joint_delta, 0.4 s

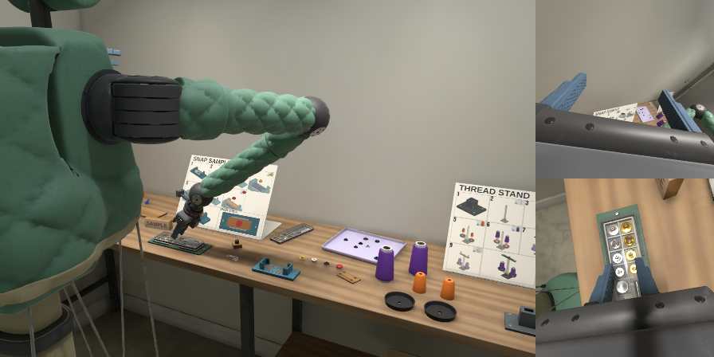R joints 84 21 -127 106 61 -20 -166, 610 111 46, 3 56 -82, 100 -5 0, 32. L joints 38 79 -19 112 -59 33 -11, 759 457 678, 71 -69 -13, -63 -71 33, 110. Torso joints 825. Base. Camera -615 -808 711, 87 39 -29, 41 -91 -1

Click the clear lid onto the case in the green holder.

R490499502491492500505500 B500500500
